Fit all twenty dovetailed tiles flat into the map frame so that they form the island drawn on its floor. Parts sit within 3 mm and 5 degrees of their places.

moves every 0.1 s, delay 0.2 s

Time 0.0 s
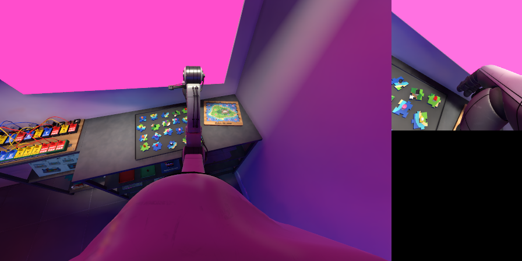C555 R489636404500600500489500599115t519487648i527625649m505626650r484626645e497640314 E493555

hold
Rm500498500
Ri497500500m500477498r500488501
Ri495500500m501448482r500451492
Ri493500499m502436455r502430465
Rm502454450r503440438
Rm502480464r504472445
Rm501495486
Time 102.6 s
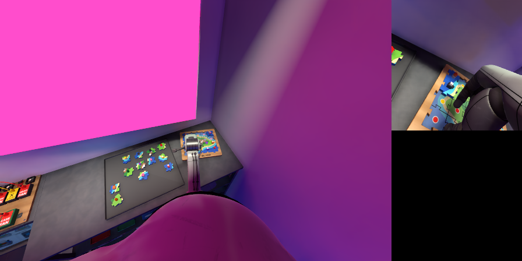C550 R483698375501600504494496600019t519530649i520583650m508553589r486548579e499666261 E509550

R444502467
R444503467
R444503468
R444504467499501501500
R444504467
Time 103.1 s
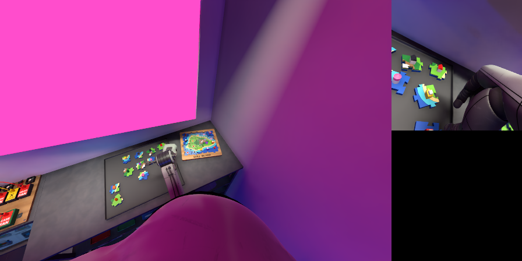C550 R451699357501600504494496600019t519530649i520583650m508553589r486548579e496667252 E509550

R444504468
R446503469
R454502473
R464501480500500501500
R478501487
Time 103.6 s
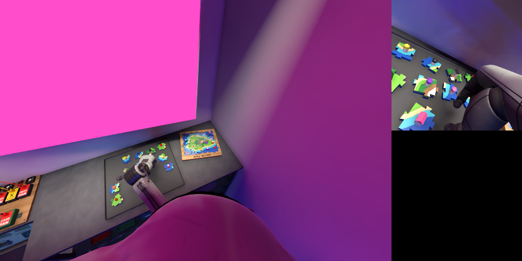C550 R424701341500600504495496600019t519530649i520583650m508553589r486548579e492667252 E509550

R489500494
hold
R500500500
R500500500
hold
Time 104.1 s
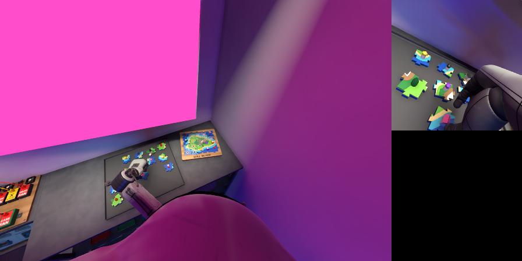C550 R415701336500600504496496600019t519530649i520583650m508553589r486548579e488666254 E509550

R500502500t500502500i500497500
R500509501t500505500i500493500
R500515501t500505500
R500516500t500505500i501493500
R500514500t500504500i501493500
R500507500t500504500i501493500
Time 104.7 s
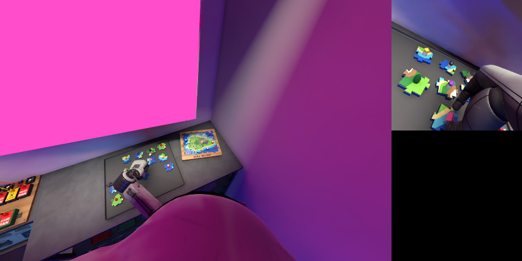C550 R415707337500600504495496600010t520535649i521576651m508553589r486548579e489667253 E509550

R500502500t500504500i501493500
Rt500501500i500497499
Rt500505498i501494497m500500499r500500499
Rt501510497i502490496m500500496r500500496
Rt501512496i502488496
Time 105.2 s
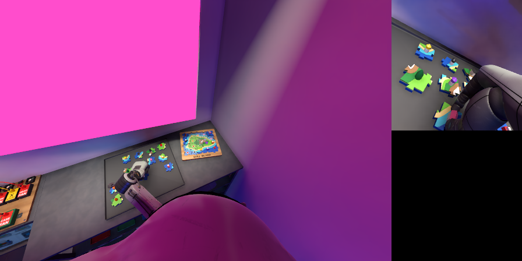C550 R415709337500600504495496600006t520537649i521571651m508553589r486548579e489667253 E509550

Rm500500496r500500496
Rt501511497m500500496r500500497
Rm500500496r500500497
Rm500500496r500501497
R500499500
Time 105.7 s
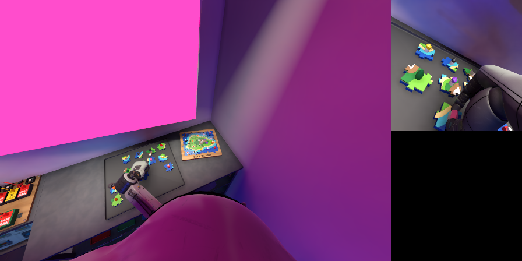C550 R415709337500600504495496600004t519538648i522570650m508553583r486549574e489667253 E509550

R500497500m500500496r500501497
R500492500
R500486500m500500497r500501497
R501479500m500501498
R500475500
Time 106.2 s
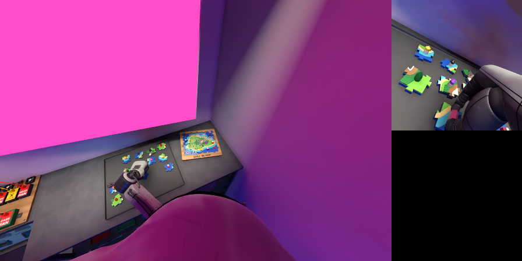C550 R415706337499600504495496600004t519538648i522570650m508553578r486550570e489667253 E509550

R500479500t502511497r500501499
R500484500
R500491500
hold
hold
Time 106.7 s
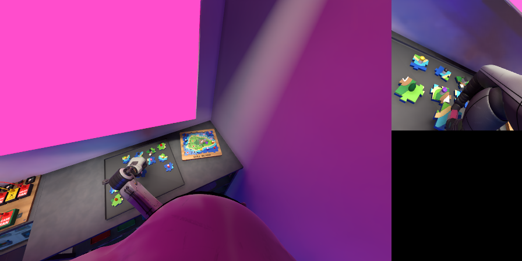C550 R415695337499600504495496600004t520538648i522570650m508554576r486551567e486666255 E509550

R501500500500499500500
R503500501500496500500
R508500504500491500500
R513500507500485500500
R518500508501480501500
R520499509501476501500
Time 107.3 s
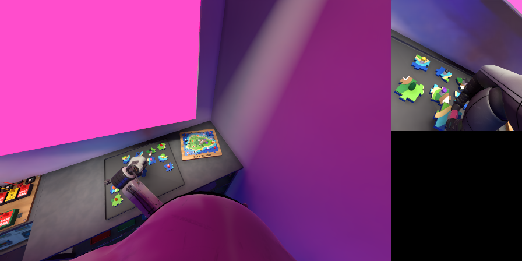C550 R418695338499600504485496599004t520538648i522570650m508554576r486551567e490667253 E509550

R521500510501475501500
R521500510501476501500
R521500510500476501500
R521500511500475501500
R519501510501476501500
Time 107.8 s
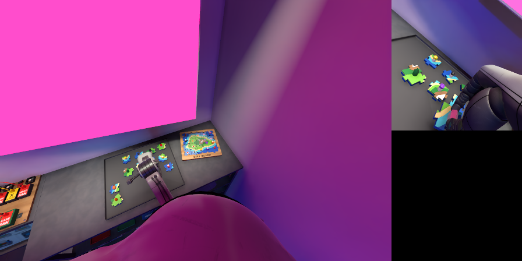C550 R427695342496600504447494585004t520538648i522570650m508554576r486551567e496667250 E509550

R516504508501481501500
R512510505500486500500
R506520503500492500500
R503526501500497500500
R501522500
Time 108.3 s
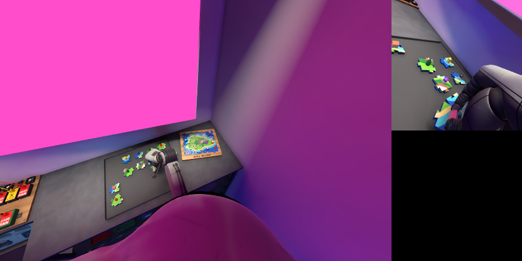C550 R437697347493600503419492558004t520538648i522570650m508554576r486551567e497667254 E509550

R500514500
R500509500
R500506500
hold
hold
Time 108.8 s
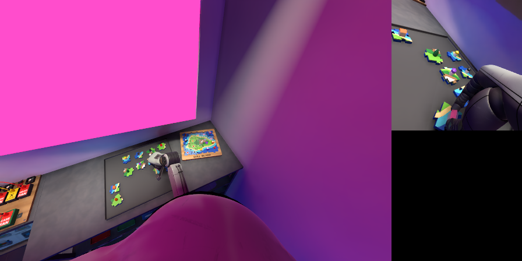C550 R437708347493600503417492555004t520538648i522570650m508554576r486551567e497667253 E509550

R500501499t502510497i501491497
R500503500t501504499i501496499
R500503500t500499500i501500500
Ri500501500
Rt500499500
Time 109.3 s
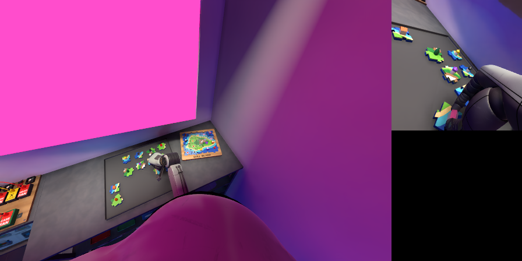C550 R437709347493600503417492555005t520538648i522570650m508554576r486551567e497667253 E509550

Ri499501500
Rt500498500i500502500
R500499500t500494500i499507500m500500502r500499502
R500494500t500492500i498513499m500501505r500498506
R500487500t500494500m500499508r500499506
R500478500t500498500i499505500m500499504r500499507
R500473500500502500500m500497506r500499506
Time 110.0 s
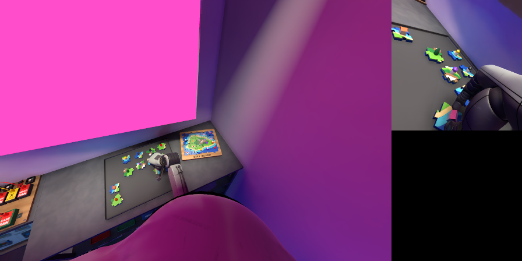C550 R437707347493600503417492555018t520530648i520580650m508554579r486550571e497667253 E509550

R500481500500509499500m500498505r500499505
R500492500499515499500i500499500m499500506
R500498500499521500500m499500503r500500502
R500500499500527500500m500501502
R500500499500529499500m500501501
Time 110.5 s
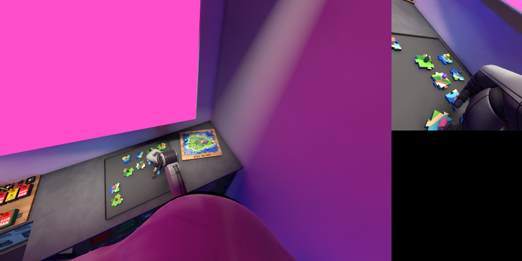C550 R438698347494600503428494569019t520529648i520583650m508552588r486549579e498667251 E509550

R500500499500528499500
R499500500500528499500
R499502500500529499500
R500503500500530499500
R500504500500530500500
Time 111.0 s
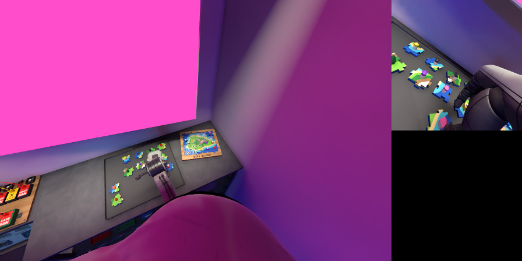C550 R438698347498600505474495596019t520529648i520583650m508552589r486549580e497668248 E509550

R500504500499531500500
R500504500499531499500
R500504500499529499500
R500503500499524500500
R500502500499517500500
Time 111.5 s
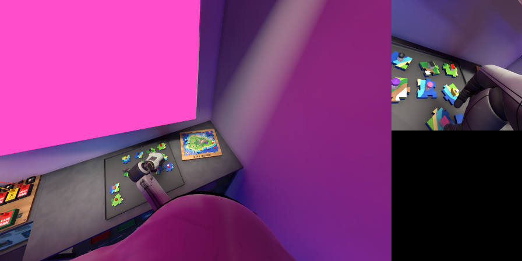C550 R438700347501600505532495595019t520529648i520583650m508552589r486549580e489666255 E509550

R500501500499509499500
R500500500499504499500
R499500500
hold
hold
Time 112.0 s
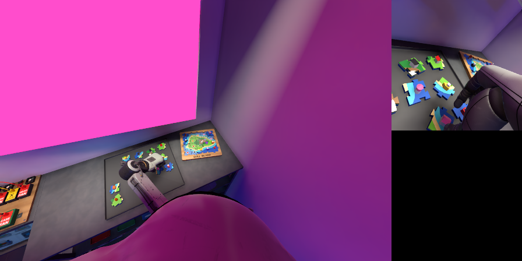C550 R438701347502600504553496585019t520529648i520583650m508552589r486549580e485665259 E509550

hold
R500508500500501500500t500502500i500497500
R500516500500502500500t500504500i501495500
R500516500
R500513500t499503500i500495500
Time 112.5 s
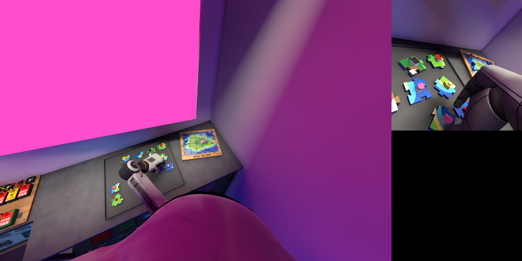C550 R438704347502600503554496584018t520530648i520582650m508552589r486549580e485665259 E509550

R500508500t500503500i500496500
Ri500496500
Rt500503500i501495500
Rt500503500i501495500
Rt500503500i501495500
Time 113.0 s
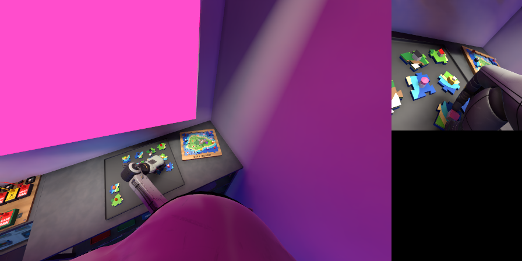C550 R438709347502600503554496584009t520535648i521574650m508553590r486549580e485665259 E509550

Rt500501500i500498499
Rt500506499i500494498m500500497r500500498
Rt500505499m500499496r500500496
Rt500506498i501494498m500500496
Rt501507498i501493498m500500496r500500496
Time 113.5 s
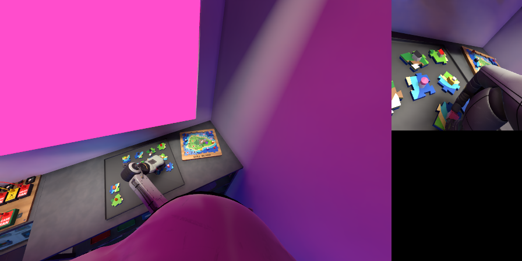C550 R438708347502600503554496584004t520538648i521570649m508552587r486549578e485665259 E509550

R500499500t501508498i501493498m500500496r500500497
R500497500t501508498i501492498m500500496r500500497
R500492500t501509498i502491498m500500496r500501497
R500486500t501510497m500500496r500501497
R500479500
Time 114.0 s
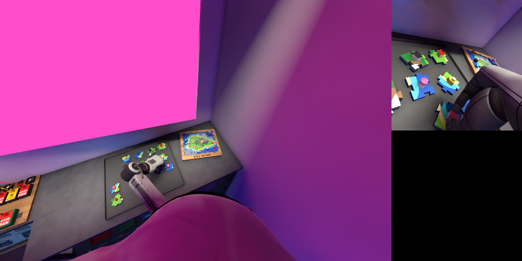C550 R438707347502600503554496584003t520539648i522569650m508553581r486549573e485665259 E509550

R500475500i501490497m500500497r500501497
R500478500
R500484500t501510498m500501498r500501498
R500491500
hold
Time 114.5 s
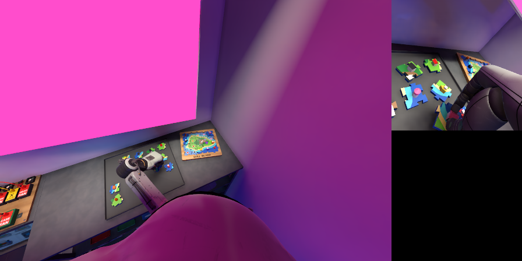C550 R438696347502600503554496584003t520539648i522569650m508553577r486551569e484665260 E509550

hold
hold
R503499502
R508499506500499500500
R519499514500496501500
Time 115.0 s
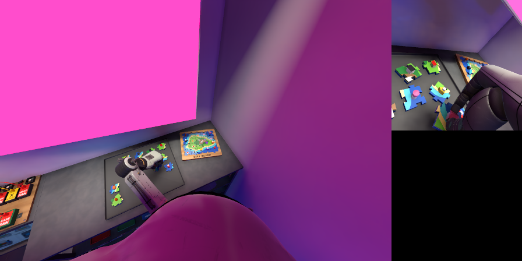C550 R438695347502600503554496584003t519539648i522569650m508554576r486551568e483665261 E509550

R532499522500494501500
R543500529500492500500
R549500534500491500500
R551500536501490500500
R551500535501490500500
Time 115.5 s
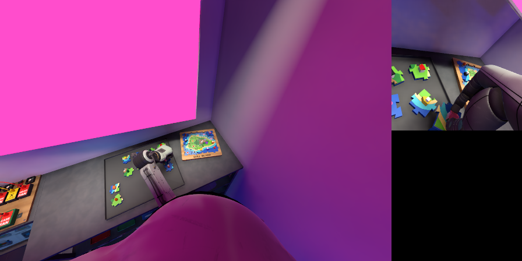C550 R454695358501600503545497589003t519539648i522569650m508554576r486551568e489666260 E509550

R552500535501490500500
R553499537501490501500
R554500538500490500500t502511497r500501499
R555500539501490500500
R555500539501490500500
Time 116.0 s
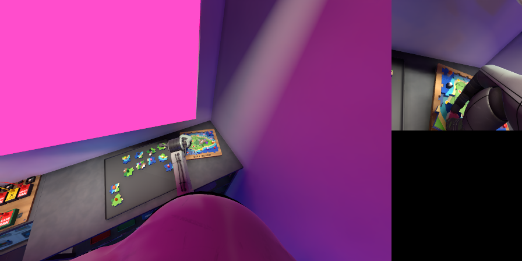C550 R486695380499600502525498597003t519539648i522569650m508554576r486551568e497665268 E509550

R556499538501490500500
R556499539500489500500
R555500539500489500500
R551500536501490500500
R544500531501492500500
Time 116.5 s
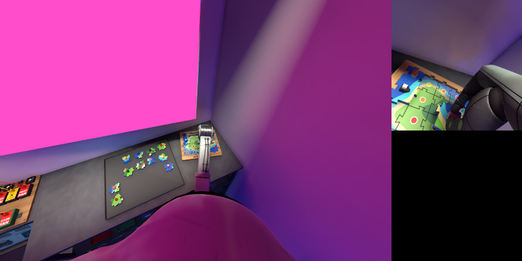C550 R517695401498600501504499600003t520539648i522569650m508554576r486552567e508658287 E509550

R532505522501494500500
R518514513
R507519506500499500500
R502517502
R500511500
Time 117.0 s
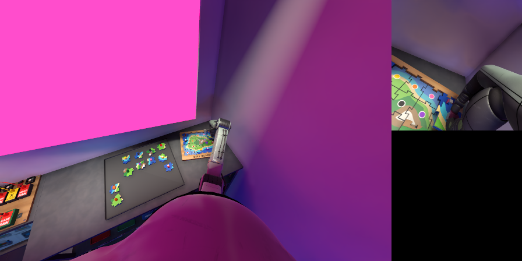C550 R532699411497600501495499600003t520539648i522569650m508554576r486552567e516651298 E509550

hold
hold
R499500500
Rt503510497
hold
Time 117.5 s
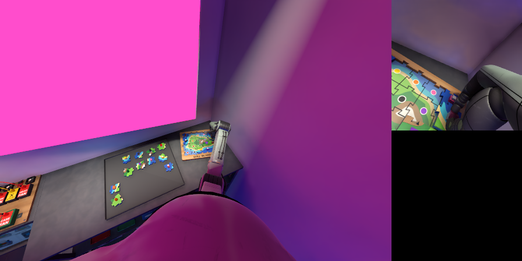C550 R532703411498600501495498600003t520539648i522569650m508554576r486552567e516651298 E509550

R499500500
hold
hold
R500500500500499499500
R501500500501496499500
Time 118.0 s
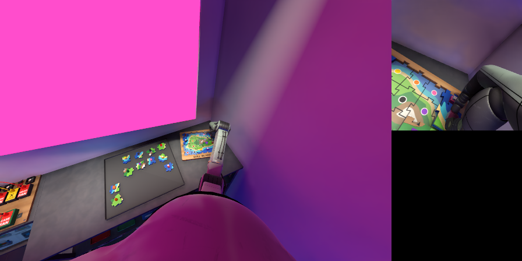C550 R532703411498600501495499600003t521539648i522569650m508554576r486552567e516651298 E509550

R501500500501493499500
R501501500501494499500
R500503500
R499505500
R499505500
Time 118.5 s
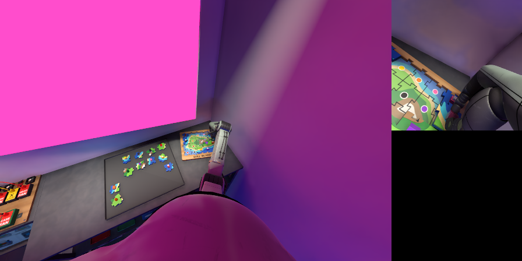C550 R532704411499600503487497599003t521539648i522569650m508554576r486552567e517651298 E509550

R500505500
R500505500
hold
hold
hold
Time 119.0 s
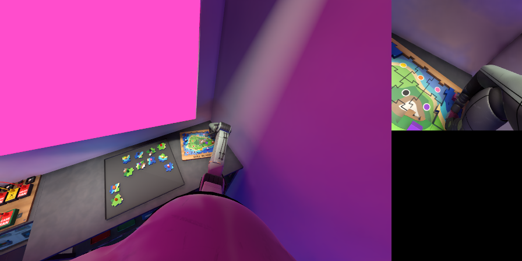C550 R532706411499600503487497599003t521539648i522569650m508554576r486552567e517651298 E509550

hold
hold
R501499500t500510497i501490496
hold
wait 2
R500502500t501508498i501493498
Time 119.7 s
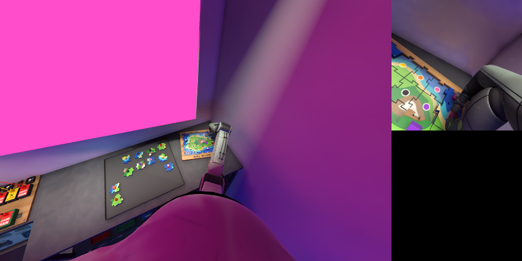C550 R532706411499600503487497599003t520539648i522568650m508554576r486552567e517651298 E509550

R500503500t500503499i500497499
R500503500t500499500i500501500
hold
Rt500499500i500501500
Rt500499500
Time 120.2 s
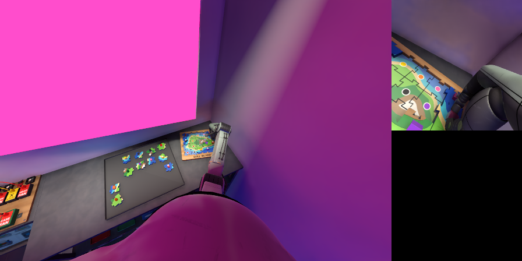C550 R532707411499600503487497599005t520537648i521570650m508554576r486552567e517651298 E509550

Rt500496500i499503500
R500499500t500492500i499509500m500500502r500499503
R500494499t500492500m500497505r500497507
R500488499t499496500m500499508r500497508
R498482499500501500500t499501500m500500505r500498508
R495478498m500500503
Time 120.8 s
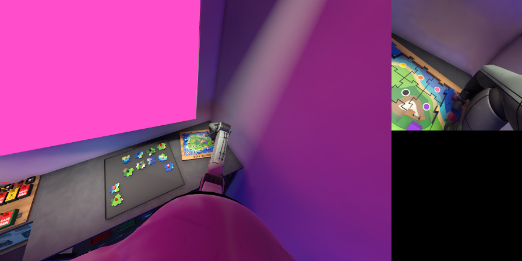C550 R532704411499600503487497599017t520529648i521579650m508551581r486549574e517651298 E509550

R485484493500504500500t500502500m500500503r500500503
R473494487500507500500r500500502
R460500481499510500500m500500503
R450500476500512500500m500500503
R445501474500514500500
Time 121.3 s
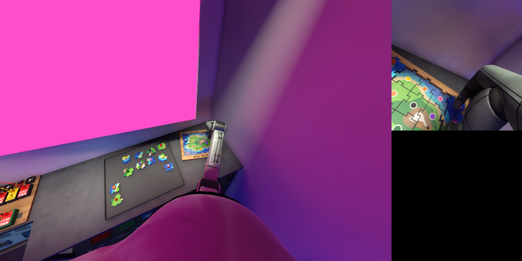C550 R521698406500600503497497600015t519532648i521580650m508552586r486548579e510656291 E509550

R444501473500514500500m500501502
R444501473500514500500
R444502473500514500500
R444503473499514500500
R444503473499514500500
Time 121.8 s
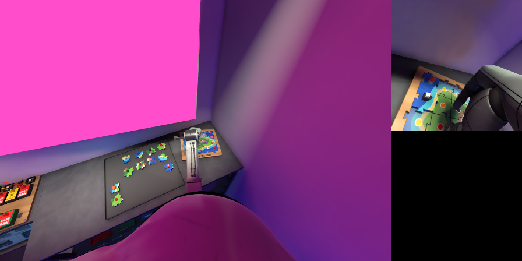C550 R493698393501600504522496597015t519532648i521580650m508552589r486548580e499662278 E509550

R443504473500515501500
R444505474500515501500
R445505474499514500500
R447504475499513500500
R454503479499511500500
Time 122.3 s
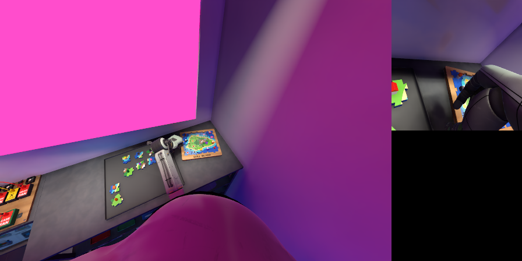C550 R462700378502600504549495587015t519532648i521580650m508552589r486548580e488663271 E509550

R464502484499509500500
R479501490499505501500
R491500496499502501500
R497500499
hold
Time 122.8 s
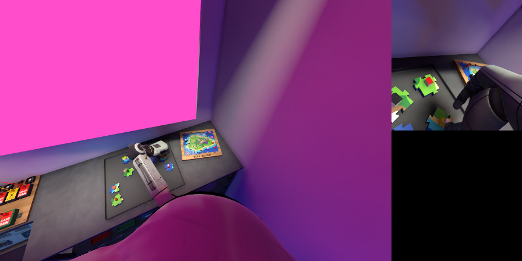C550 R442701369503600504562495578015t519532648i521580650m508552589r486548580e478661273 E509550

hold
hold
R500508500t500502500i500497500
R500516500t500504500i500496500
R500517500i500496500
R500513500t500503500i500496500
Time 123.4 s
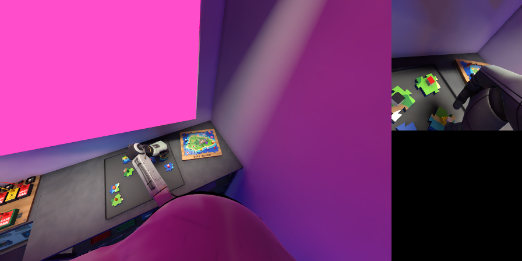C550 R442704369502600503563496578014t520533648i521579650m508552589r486548580e477661274 E509550

R500508500t500503500i501496500
Rt500503500i501496500
Rt500503500i501495500
Rt500503500i500496500
Rt500503500i500496500
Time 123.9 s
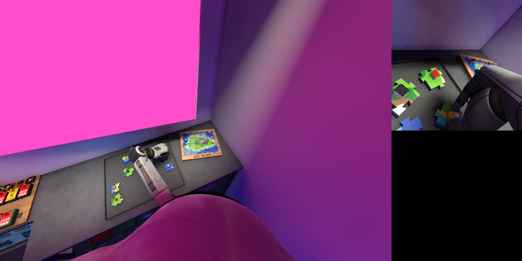C550 R442708369502600503563496578006t520537648i521573650m508553589r486548580e478661273 E509550

Rt499503500i500495500
Rt500501499i500498499
Rt500505499i501494498m500500498r500500498
Rt501510497i502491496m500500496r500500496
Rt501511497
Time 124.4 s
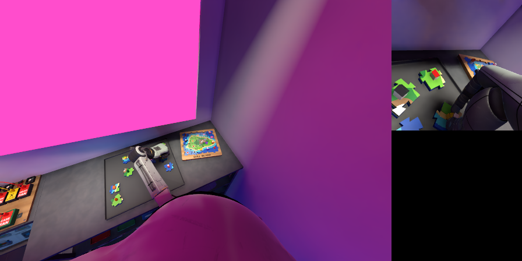C550 R442708369502600503562496578002t519539648i522569650m508553589r486548580e478661273 E509550

R500499500t501511497i501490497m500500496r500500496
R500497500i501490497m500500496r500500497
R500491500m500500496r500500497
R500485500m500500496r500501497
R500479500
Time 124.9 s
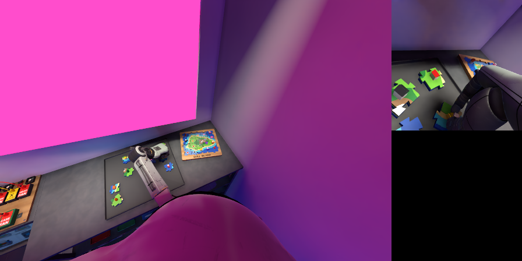C550 R442707369502600503562496578000t519541648i522568650m508553583r486548574e478661273 E509550

R500476500t502510497m500500496r500501497
R500478501
R500483500m500501497r500501497
R500491500
hold
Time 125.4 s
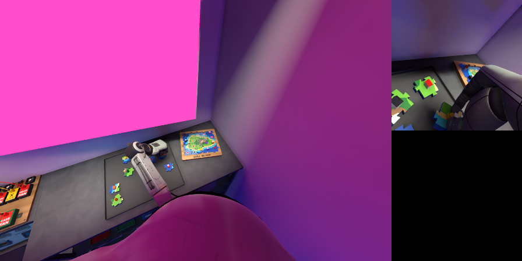C550 R442697369502600504562496578000t520541648i522568650m508553578r486550570e477660274 E509550

Rr500502499
hold
hold
R500500500500499500500
R500500499500496500500
R500500497500490500500
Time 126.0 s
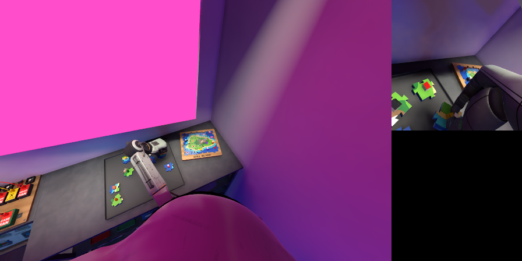C550 R442695369502600503562496578001t520541648i522568650m508554576r486552567e476660275 E509550

R499499494500484500500
R499500492500477500500
R499500491500472500500
R499500490500470501500
R499500490500470501500
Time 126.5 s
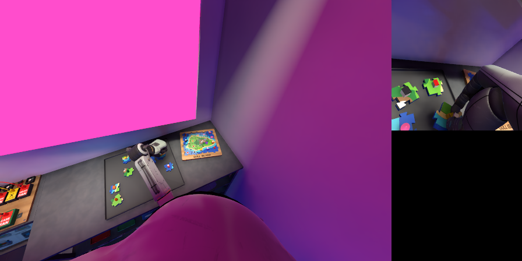C550 R441695366502600504531496595001t520541648i522568650m508554576r486552567e484664267 E509550

R499500490500470501500
R499500491500469500500
R499500491500469500500
R499500490499470501500
R498500490499470501500
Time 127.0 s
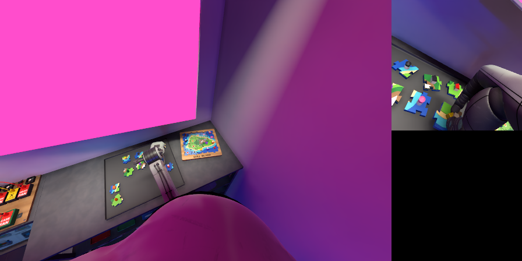C550 R440695360500600504472496596001t520541648i522568650m508554576r486552567e492666259 E509550

R498500491500469500500
R499500491500469500500
R499501491499469500500
R499501491499469500500
R499500491499470500500
